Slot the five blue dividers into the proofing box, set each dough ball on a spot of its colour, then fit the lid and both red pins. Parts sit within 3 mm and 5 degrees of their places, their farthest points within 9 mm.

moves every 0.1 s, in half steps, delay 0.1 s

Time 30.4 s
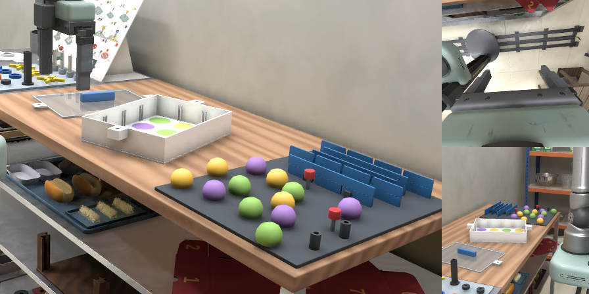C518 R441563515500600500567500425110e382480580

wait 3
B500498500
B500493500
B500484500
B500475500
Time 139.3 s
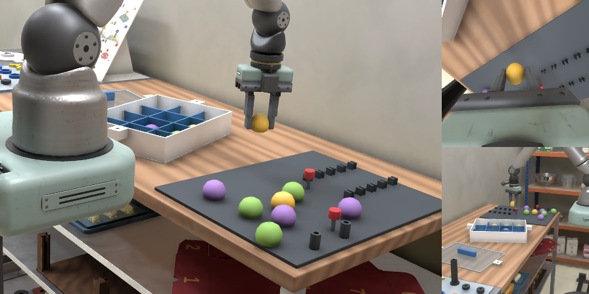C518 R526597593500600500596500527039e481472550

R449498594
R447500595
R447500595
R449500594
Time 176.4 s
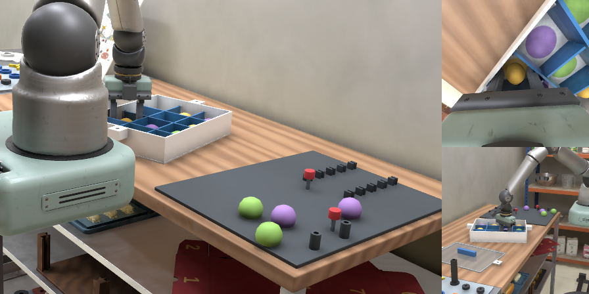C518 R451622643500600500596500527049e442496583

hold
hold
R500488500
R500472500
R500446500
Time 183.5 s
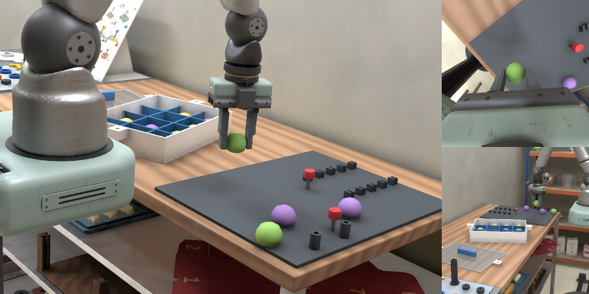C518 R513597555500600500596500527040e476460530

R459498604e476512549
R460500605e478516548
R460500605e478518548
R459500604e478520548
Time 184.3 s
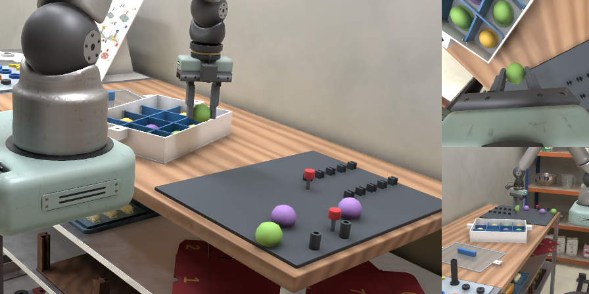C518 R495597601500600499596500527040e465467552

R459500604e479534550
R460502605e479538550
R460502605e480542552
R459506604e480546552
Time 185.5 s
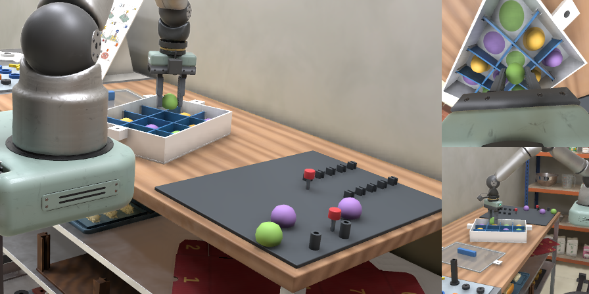C518 R476606651500600500596500527040e455493581

R502504499
hold
hold
hold
R500510500
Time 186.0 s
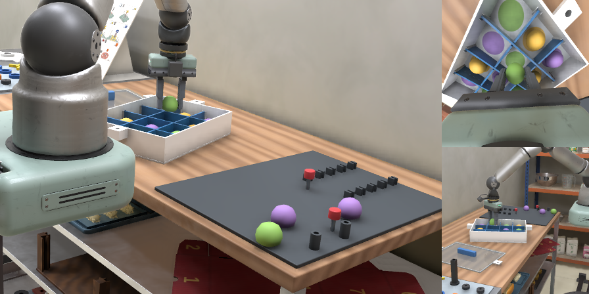C518 R476607650500600500596500527040e455494581

R500522500
R500538500
R500550500
R500550500
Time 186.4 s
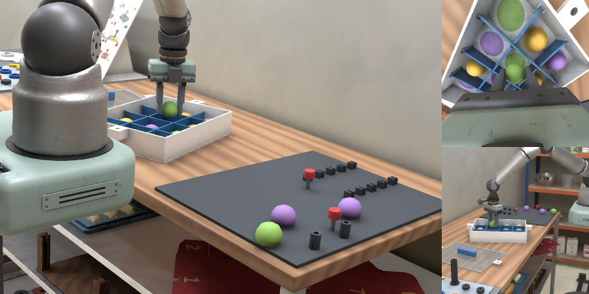C518 R476612650500600500596500527040e455497583

R500542500
R500528500
R500516500500500500510
R500506500500500500508
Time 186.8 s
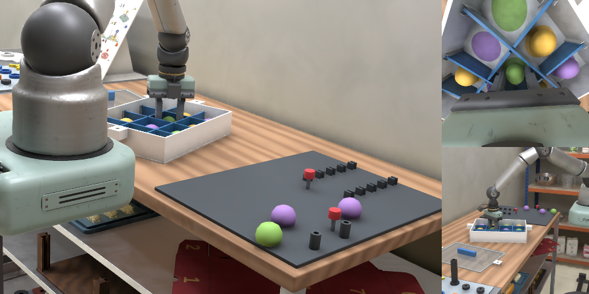C518 R476621651500600500596500527040e456502585

hold
hold
hold
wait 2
R500488500
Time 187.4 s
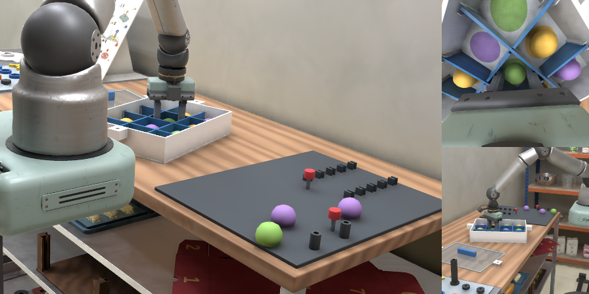C518 R476621651500600500596500527048e456503586

R500472500
R499450498
R499432498
R504430491
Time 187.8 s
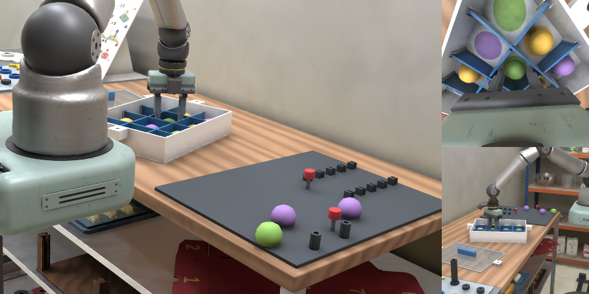C518 R476615651500600500596500527048e456499584

R511438479
R524452451e504448463
R537462425500500500510e509440453
R543474409e519442449
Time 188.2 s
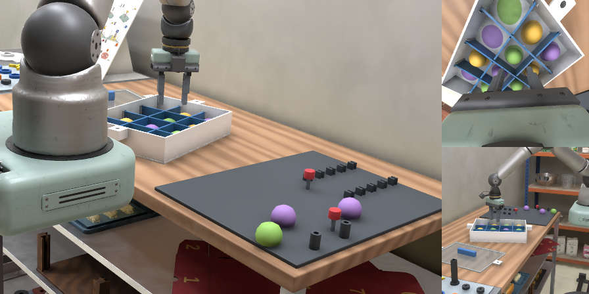C518 R479602645500600500596500527048e456488577

R548484404e523450449
R547494402e525458452
R547498402e526462454
R547498402e526466454
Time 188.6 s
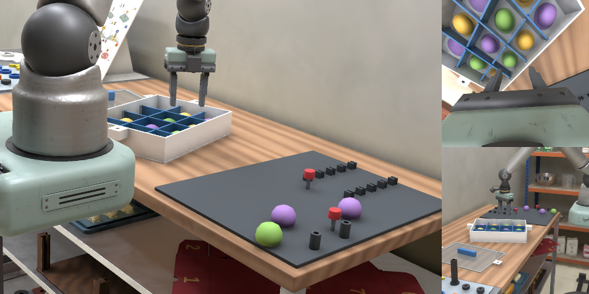C518 R489598624500600500596500527058e461476565

R547500402e526470454
R547500402e526474454
R548500401e526476454
R548500401e527478456
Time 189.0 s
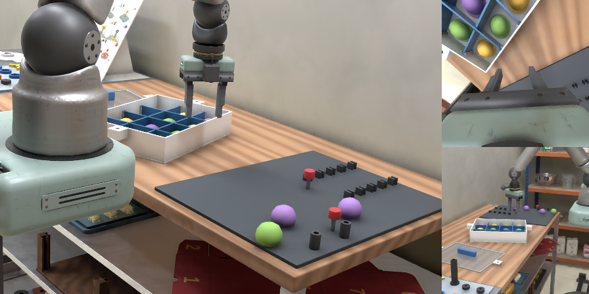C518 R499598603500600500596499527058e467469555

R547500402e527480456
R547500402e526484454
R547500402
R547498402
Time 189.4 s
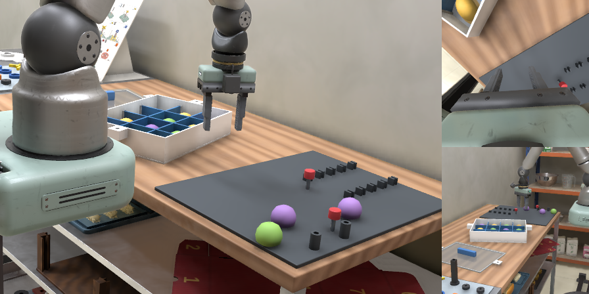C518 R510598581500600500596500527058e473465545

R548500401
R548500401
R547500402
R547502402
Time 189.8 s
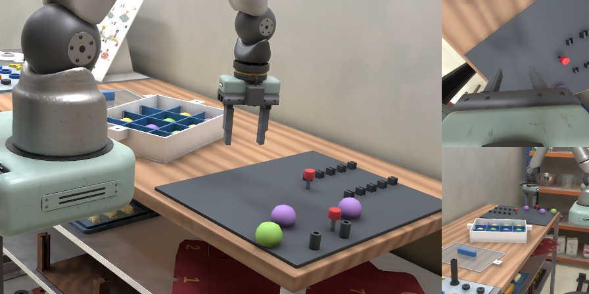C518 R520598559500600500596500527058e479462534

R547506402
R547512402
R546518405
R540528418
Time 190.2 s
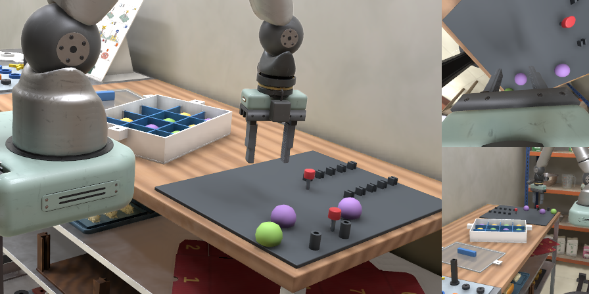C518 R530599538500600500596500527058e487462523

R531538435
R520538463e539524495
R508532486
R502524499
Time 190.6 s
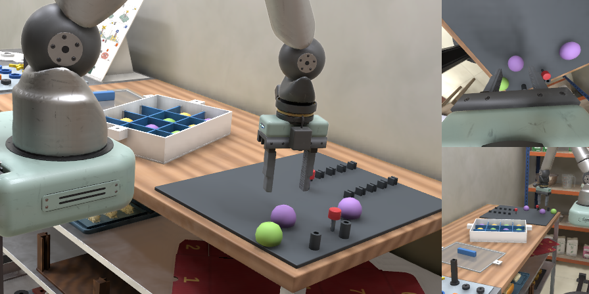C518 R537606524500600500596500527058e496467518

R500516500
R500508500
R500504500
R500502500
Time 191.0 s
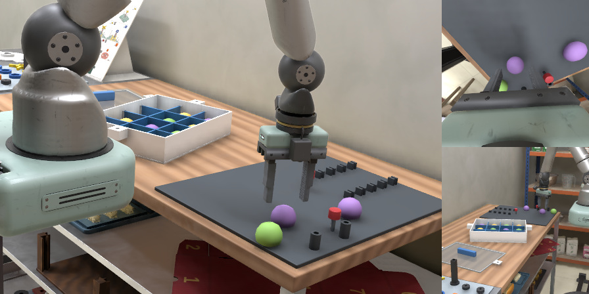C518 R537610523500600500596500527058e500469519

hold
hold
R500510500
R500524500
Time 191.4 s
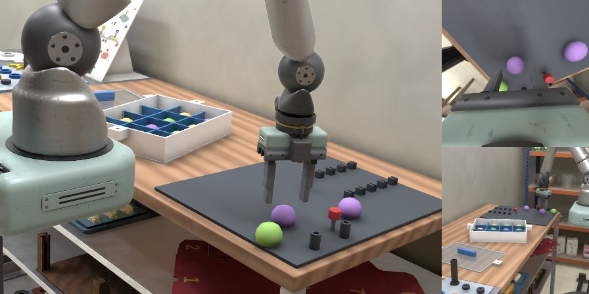C518 R537611523500600500596500527058e500470519

R500538500
R500544500
R500534500
R500520500
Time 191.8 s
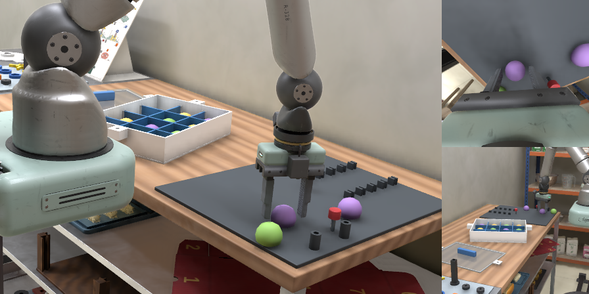C518 R537619523500600500596500527058e505475519

R500510500
hold
hold
R500498500500500500497
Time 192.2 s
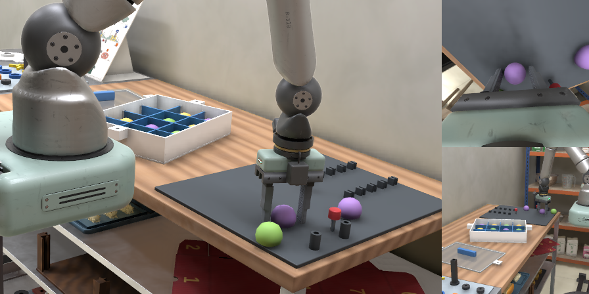C518 R538621523500600500596500527058e508477519

hold
R500500500500500500497
hold
R500500500500500500497
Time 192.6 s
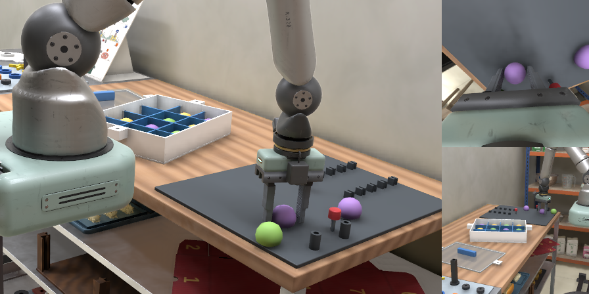C518 R538621523500600500596500527052e508477519

hold
R500500500500500500497
hold
R500500500500500500497
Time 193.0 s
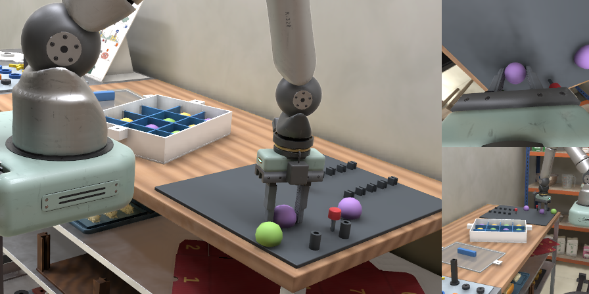C518 R538621523500600500596500527046e508477519

hold
hold
hold
R500488500500500500497
R500472500500500500496
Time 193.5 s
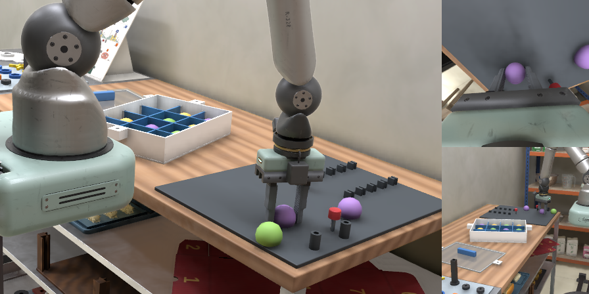C518 R538621523500600500596500527043e508477519

R498446501500500500508
R494428506500500500508
R477424523
R459430545
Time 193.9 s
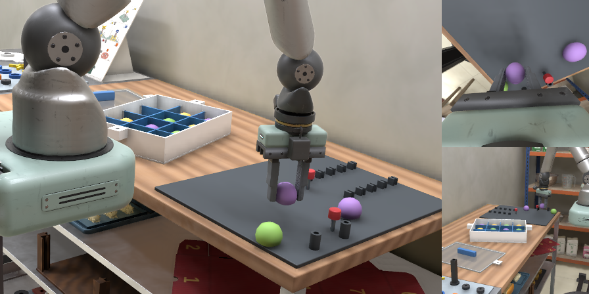C518 R536608524501600500596499527041e499469518

R444448562
R432466573499500503508
R427480581
R425490582
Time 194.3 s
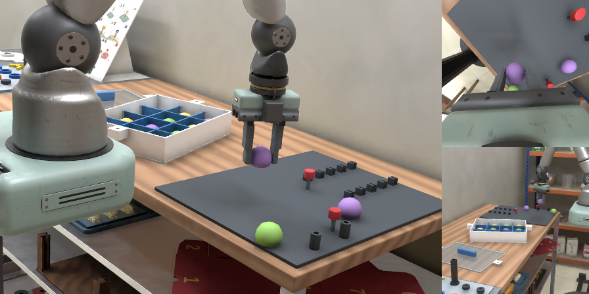C518 R523598539500600500596500527040e483461523

R424496580
R423498581e454496539
R424500583
R424500583
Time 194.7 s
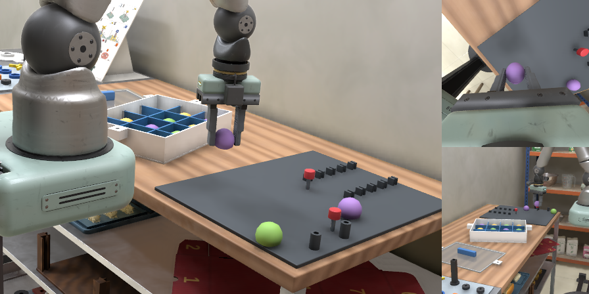C518 R507597557500600500596500527040e473459530

R425500582
R425500582
R424500583
R424500583
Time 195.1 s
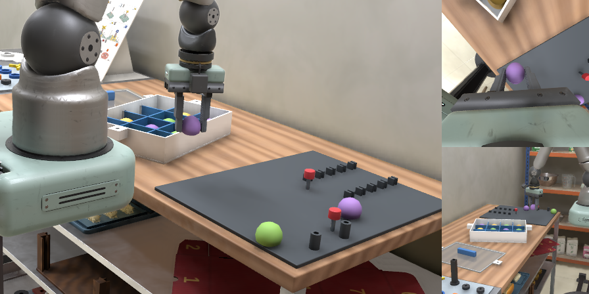C518 R490597575500600500596500527040e464459539

R425500582
R425500582
R425500582
R424500580
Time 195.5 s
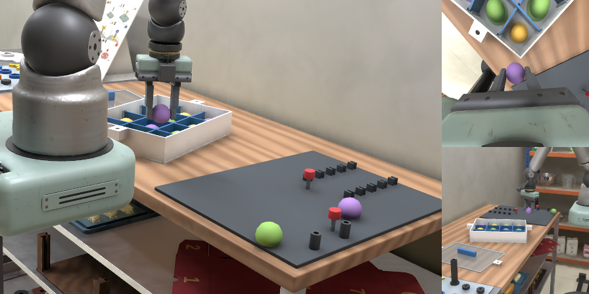C518 R473597593500600500596500527040e455462547

R425500582e454520539
R425502582
R424506583
R426510579
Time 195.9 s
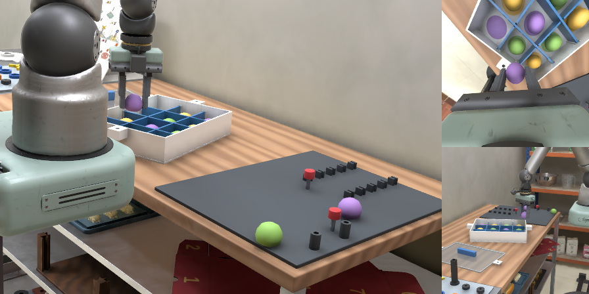C518 R456597611500600500596500527040e446466556

R432518573
R442524563
R464530540
R485530518
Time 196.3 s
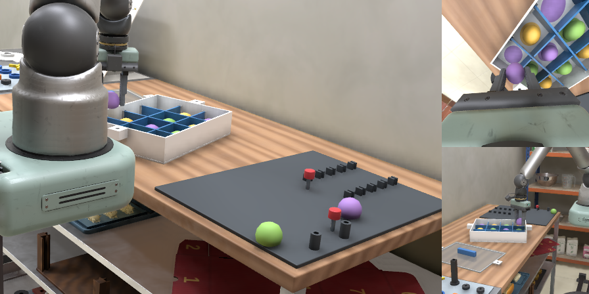C518 R443602626500600499596500527040e438474565

R496524505
R500516500
R500508500
R500504500
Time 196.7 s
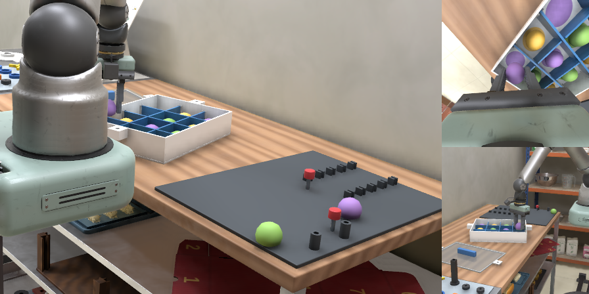C518 R442606627500600500596500527040e437478569

R500502500
hold
hold
R500510500
R500522500
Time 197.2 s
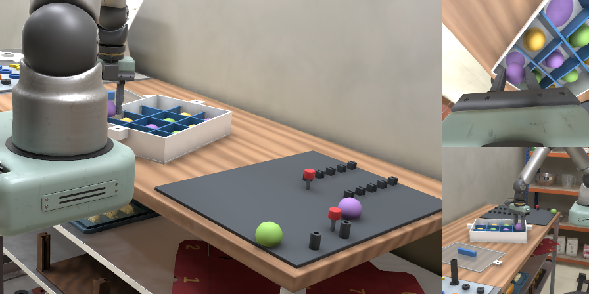C518 R442607627500600500596500527040e437478569

R500540500
R500550500
R500550500
R500540500
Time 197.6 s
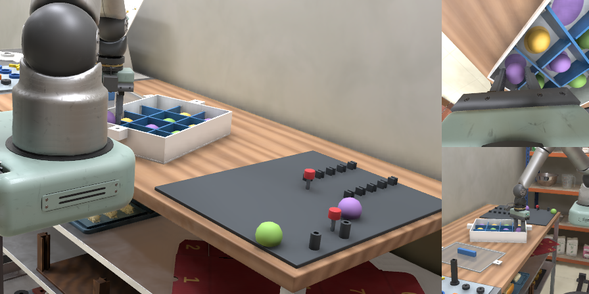C518 R441615627500600500596500527040e438483574

R500526500
R502516499500500500510
R500508500500500500509
R500502500
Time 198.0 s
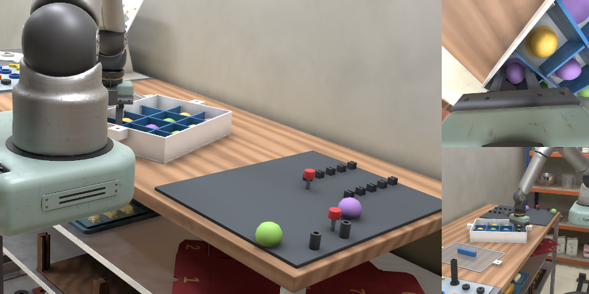C518 R442621627500600500596500527050e438487577

hold
hold
hold
R500488500
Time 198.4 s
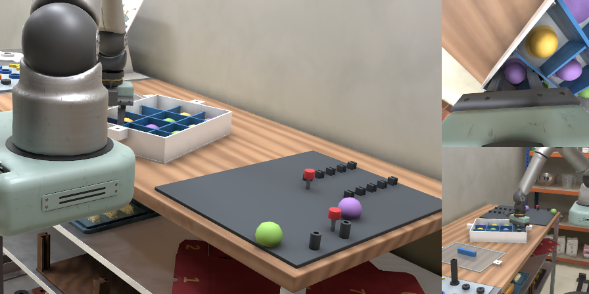C518 R442622627500600500596500527049e438487577

R500472500
R500448500
R502430499
R510430494
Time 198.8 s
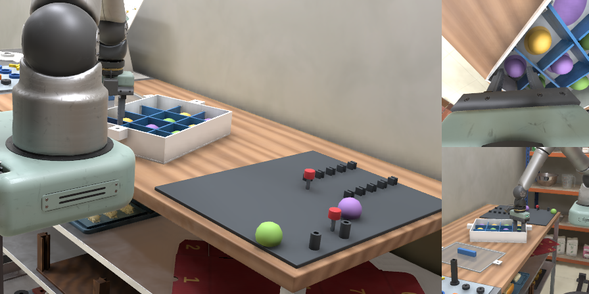C518 R442613627500600500596500527049e438483574

R521438485e502460461
R546452468
R569464452500500500510
R586476442
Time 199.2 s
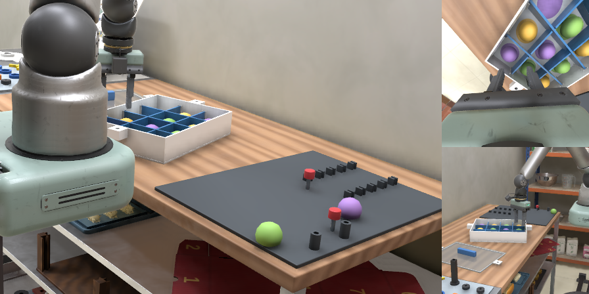C518 R449601622500600500596500527049e440474565

R590486439
R591494438
R592498436
R590498437
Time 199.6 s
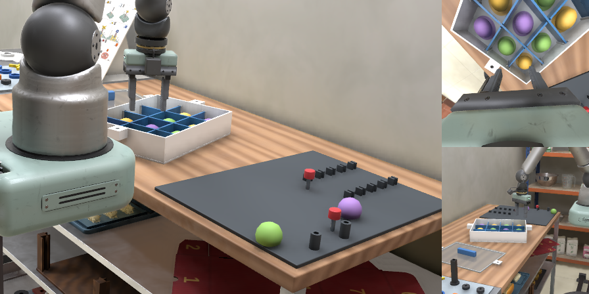C518 R469598608500600500596500527059e450468557

R589498438
R590500437
R591500438
R591500438
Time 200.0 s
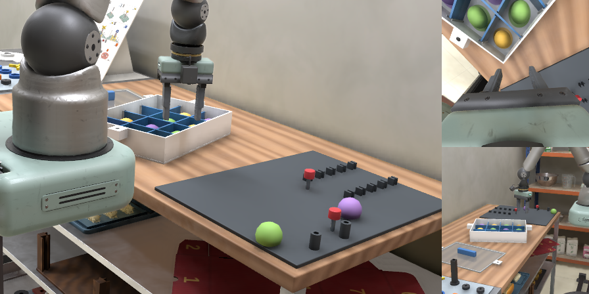C518 R489598594499600500596500527059e462465550

R591500438e541498478
R590500437
R590502437
R592500436
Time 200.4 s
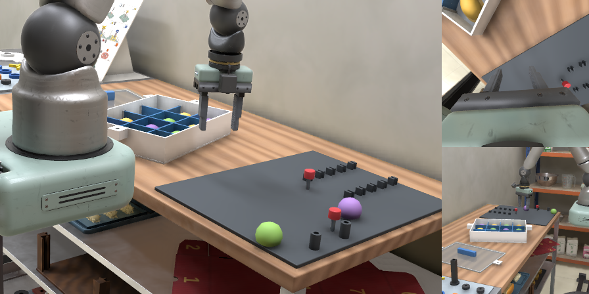C518 R509598581499600500596500527059e472465545

R591500438
R590500439
R591500438
R590500437
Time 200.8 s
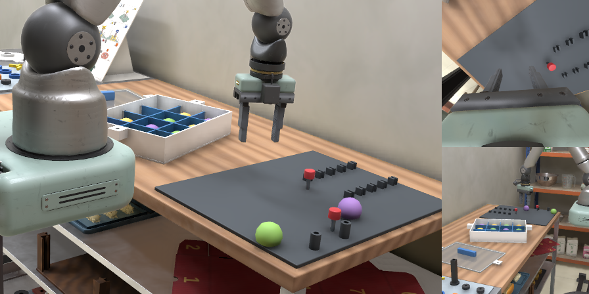C518 R529598567499600500596501527059e483466538

R590500437
R591502438
R591504438
R589510438e548528478
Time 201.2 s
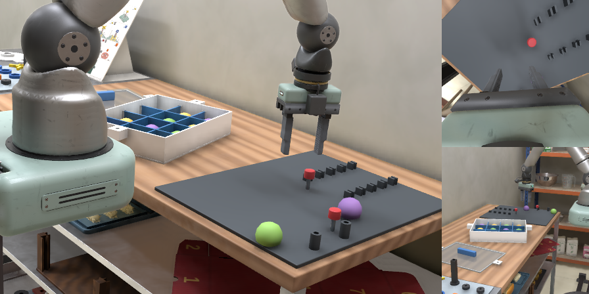C518 R549598553499600500596501527059e494470532

R587516439
R578528447
R563538458
R537538476
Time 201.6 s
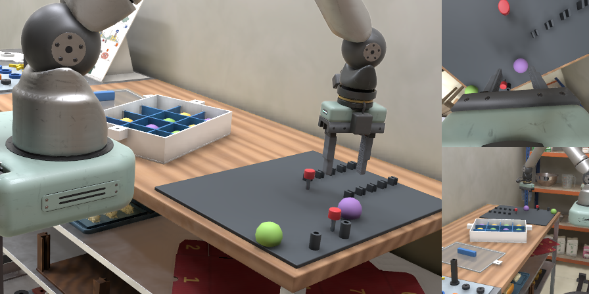C518 R567603540499600500596501527059e506477527

R515534491
R503526498
R500516500
R500508500
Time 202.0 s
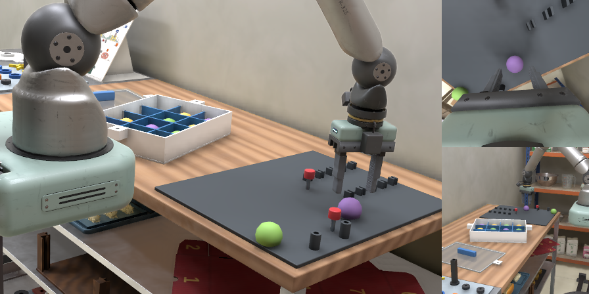C518 R571610538499600500596501527059e512483526

R500504500
R500502500
hold
hold
hold
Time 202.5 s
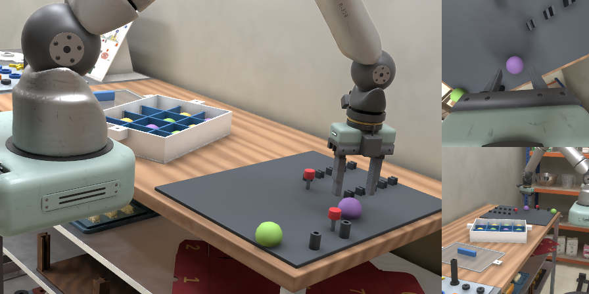C518 R570611538500600500596500527059e512484526

R498510501
R498524501
R498538501
R500544500
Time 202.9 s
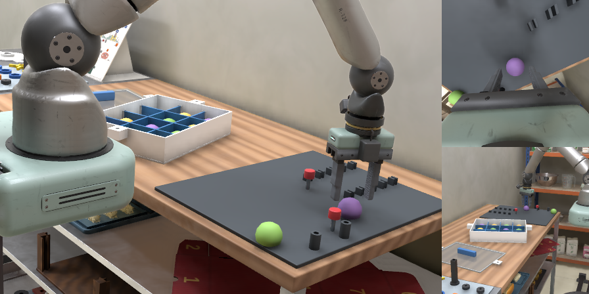C518 R570614539500600500596500527059e513485526

R500536500
R500522500
hold
R498502501
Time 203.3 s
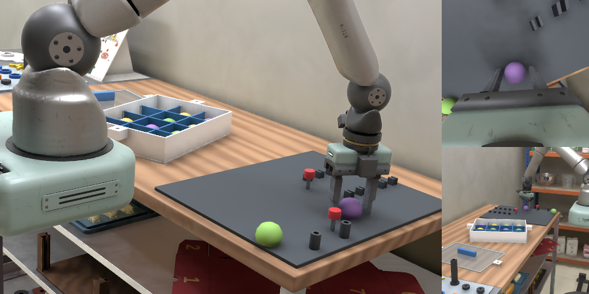C518 R570621539500600500596500527059e517490527

R500502500500500500497
R500502500500500500496
R500500500500500500497
hold
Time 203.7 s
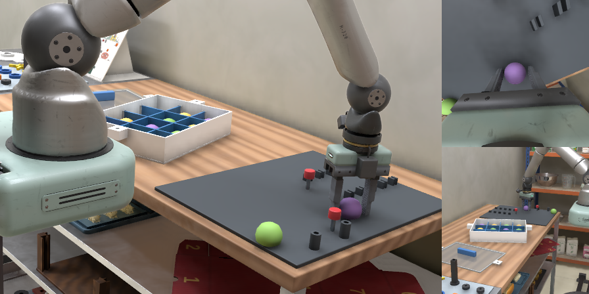C518 R570621539500600500596500527052e517490527

R500500500500500500497
R500500500
R500500500500500500497
hold
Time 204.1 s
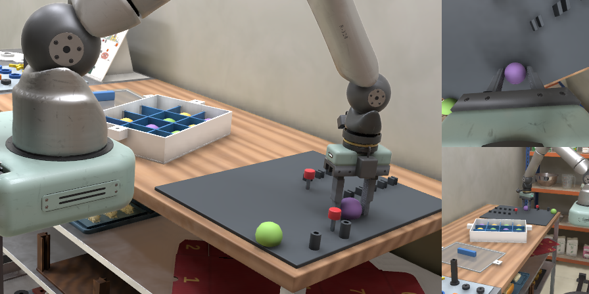C518 R570621539500600500596500527046e517490527

R500500500500500500497
hold
hold
R500500500500500500497
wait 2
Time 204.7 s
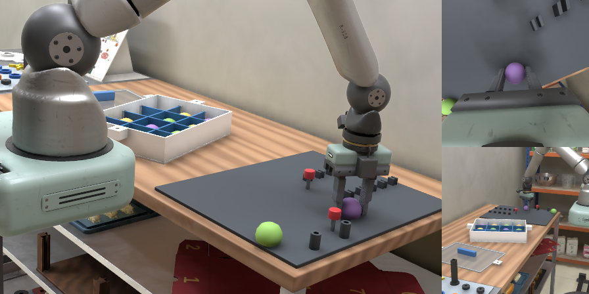C518 R570621539500600500596500527043e517490527

R500500500500500500497
R500498500500500500496
R500488500500500500508
R500472500500500500508
R498448501
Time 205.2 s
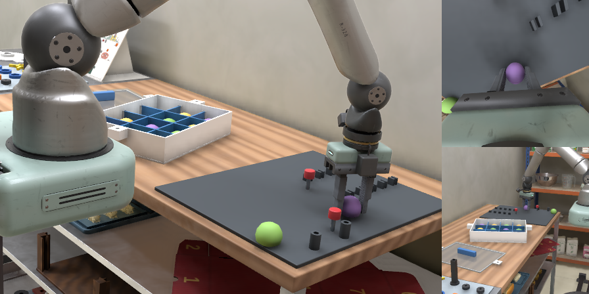C518 R570619539500600500596500527040e516489527

R494428506
R479424524e452450510
R462430541
R444448562
